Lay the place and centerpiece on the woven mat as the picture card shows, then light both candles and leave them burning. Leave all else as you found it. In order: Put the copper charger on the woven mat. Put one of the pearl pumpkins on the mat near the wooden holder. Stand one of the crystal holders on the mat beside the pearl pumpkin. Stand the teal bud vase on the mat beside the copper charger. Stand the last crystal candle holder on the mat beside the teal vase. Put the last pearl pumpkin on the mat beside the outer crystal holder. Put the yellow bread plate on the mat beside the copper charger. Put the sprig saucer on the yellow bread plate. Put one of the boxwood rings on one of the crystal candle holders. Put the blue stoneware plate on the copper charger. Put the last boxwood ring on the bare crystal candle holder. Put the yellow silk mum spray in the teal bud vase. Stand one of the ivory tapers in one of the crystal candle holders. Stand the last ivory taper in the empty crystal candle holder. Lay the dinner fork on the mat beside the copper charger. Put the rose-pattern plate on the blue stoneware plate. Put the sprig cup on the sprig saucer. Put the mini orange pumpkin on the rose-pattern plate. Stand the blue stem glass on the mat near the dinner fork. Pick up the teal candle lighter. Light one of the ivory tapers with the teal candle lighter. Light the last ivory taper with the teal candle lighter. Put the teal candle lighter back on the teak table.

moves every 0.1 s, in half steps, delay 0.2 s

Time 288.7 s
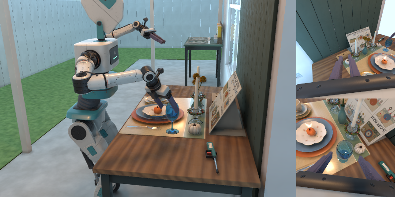C518 R527635610543581540569499427099e423584567 L529570792572543445440500420020e410569838

R531516416504532490500
R543514420503532491500
R548512427503532491500
R542510441503526491500
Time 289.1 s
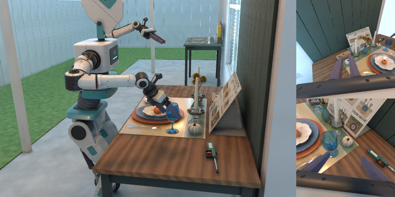C518 R531638592557576530549498413118e419583567 L528570792572543445440500420020e410569838

R534506455501520493500
R532506464500516494500
R533508465500518494500
R546512458501524493500
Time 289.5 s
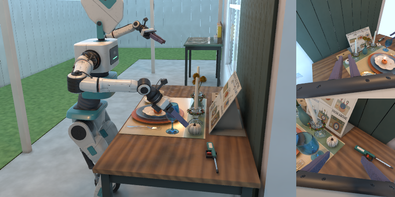C518 R540640580566572521533497406118e422586568 L529570792572543446440500420020e410569838

R560520449503528491500
R571530449504532490500e553526512
R577540457503534489500
R576546470501530490500
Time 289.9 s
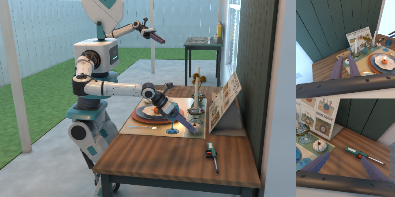C518 R552644570572568510515498401118e430591569 L529570792572543446440500420020e410569838

R572550483501526493500
R555540492501520493500
R534528499501514496500
R514514500
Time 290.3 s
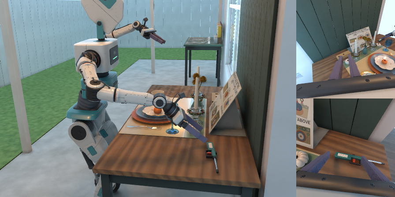C518 R568654565577564495494500400118e443598575 L529570792572543446440500420020e410569838

R506504500499502499500
hold
hold
R503516500
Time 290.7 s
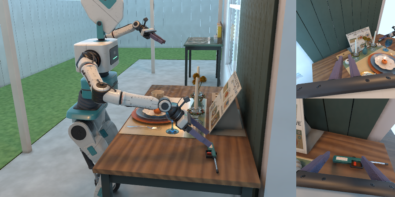C518 R571656565578563492490500401118e445600576 L529570792572543446440500420020e410569838

R504534498
R506542500
R506538500
R503532500
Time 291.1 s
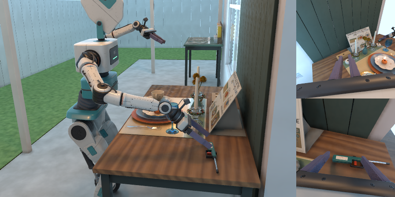C518 R571661565578563492490500401118e446602578 L529570792572543446440500420020e410569838

R500524500
R499514499
hold
hold
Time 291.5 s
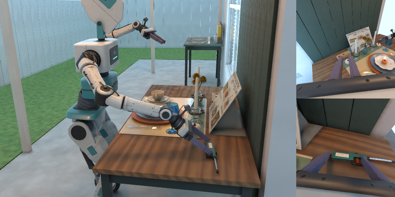C518 R572667565578563492490500401118e448605580 L529570792572543446440500420020e410569838

R500500500500500500460
R500500500500500500460
R500500500500500500460
hold
R500500500500500500460
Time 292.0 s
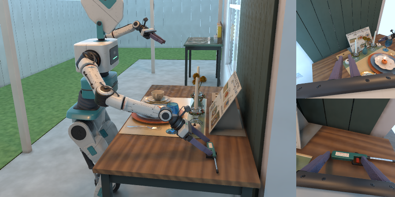C518 R572668565578562492490500401118e448605580 L529570792572543446440500420020e410569838

R500500500500500500490
R500500500500500500490
R500500500500500500490
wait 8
R501480501 L502492480499508499540
R500460503500498500500 L506484459496516499500
R499444510501494499500 L510478435496522499500
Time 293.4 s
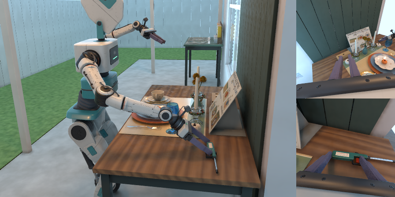C518 R572667565578563492490500401105e447604579 L529570792572543445439500421020e411569838

R495438520503488497500 L512474415494528497500
R491428536504480496500 L515478403493532499500
R487418548507474493500 L516486399493532499500
R483410556507470493500 L516496396494530497500
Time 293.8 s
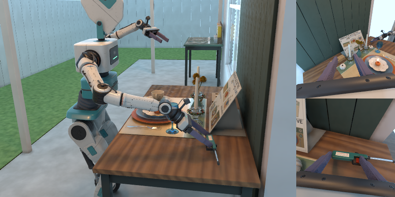C518 R571655568579562498496501400105e443599575 L531565776561539431426498433060e427571841

R482408560507468493500 L515502395494528497500
R480412567508466491500 L515508398493526499500
R476420574508466491500 L516514399493524499500
R474428580508464491500 L516516399494524497500
